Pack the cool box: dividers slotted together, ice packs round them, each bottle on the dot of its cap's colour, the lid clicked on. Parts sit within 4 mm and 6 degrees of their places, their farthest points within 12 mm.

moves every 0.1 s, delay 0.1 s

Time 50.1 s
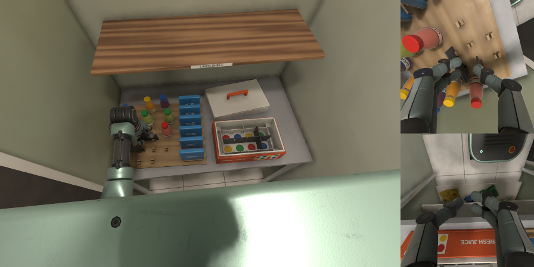C564 R555705271498599515401500490012t500485646i512514647m488514647e562608194 L433681332500599510456509411019t500518645i512483646m488482647e440623247

L485514498500488499500
L482518498501485498500
L480521498501482498500
L479522497501481498500
L479521497501481498500
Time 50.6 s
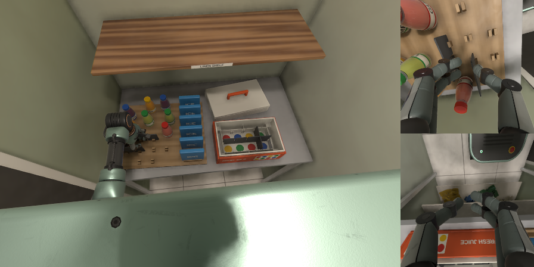C564 R555704271498599515401500490012t500485646i512514647m488514647e563608194 L424690332500599511482511402019t500518645i512483646m488482647e433623247

L480520498501483499500
L483516498500486499500
L488511499500489499500
L494505499
L499501499
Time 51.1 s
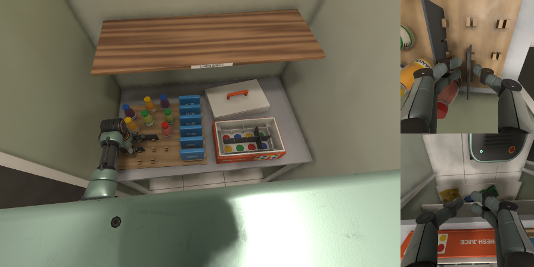C564 R555704271498599515401500490012t500485646i512514647m488514647e563608194 L416698331499599511505511401019t500518645i512483646m488482647e428622248

hold
hold
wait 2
L499513499500499500500t500498499i500502499m500503499
L499525499500498500500t500488496i500510497m500511497
L499528499t500497499i500502499m500503499
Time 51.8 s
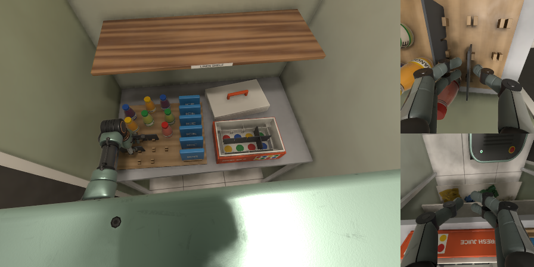C564 R555704271498599515401500490012t500485646i512514647m488514647e562608194 L416701331499599511505511401017t500518645i512484646m488483646e428622250

L500522499t500487495i500510497m500510496
L500513499t500504502i500497501m500498501
Lt500495499i500504499m500505499
Lt500507504i500495503m500495503
Li500497502m500496502
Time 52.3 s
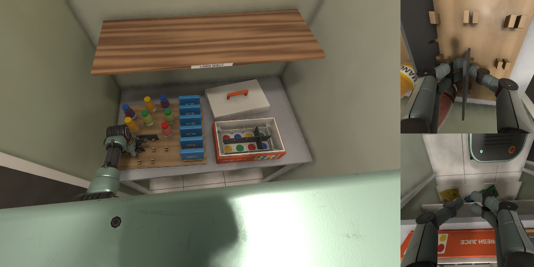C564 R555705271498599515401500490012t500485646i512514647m488514647e563608194 L416709331499599511506511401003t500510643i512489645m488490645e428621252

hold
Lt500496500i500504500m500504500
L500500500t500495500i500505500
Lt500494500i500505500
Lt500495500i500505500m500505500
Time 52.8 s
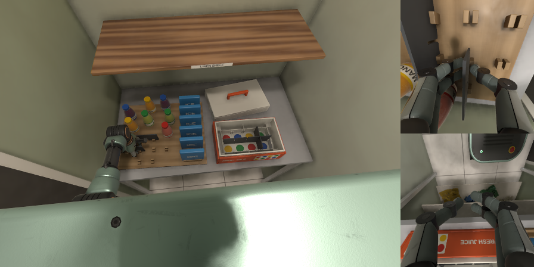C564 R555705271498599515401500490012t500485646i512514647m488514647e563608194 L416710331499599511506511401004t500511645i512490647m488490647e428621252

L500499499t500497500i500505500m500505500
Lt500497499i500502499m500502499
Lt500484491i500512494m500511494
Lt500473483i500520489m500519489
Lt500468478i500525486m500524486
